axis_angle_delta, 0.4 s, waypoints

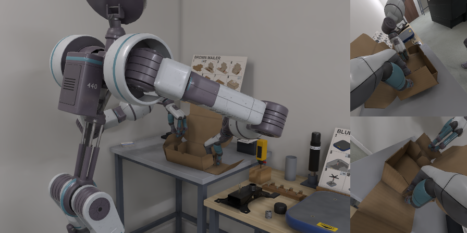R 671 13 23, 19 0 -98, -7 100 -1, 0, tips 18 43 153, 27 60 152, 6 62 152. L 632 249 134, 1 -4 -100, -10 99 -4, 4, tips 20 -41 154, 30 -65 155, 6 -66 153. Base. Camera -731 -1122 637, 69 70 -21, 71 -70 0

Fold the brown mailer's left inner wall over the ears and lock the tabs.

right position: -0.2 -0.1 -2.5; rotation: 0.15 0.88 0.44 0.8; thumb: 0.7 2.9 -1.0; index: 0.2 -1.2 -0.5; middle: 0.0 -0.4 -0.2
left position: 0.4 -1.8 -0.4; rotation: 0.95 0.26 -0.20 2.1; gripper: 1.4; thumb: 0.0 0.9 0.1; index: 0.0 -0.1 0.0; middle: 0.0 0.0 -0.1
base: 0.0 0.0 0.0
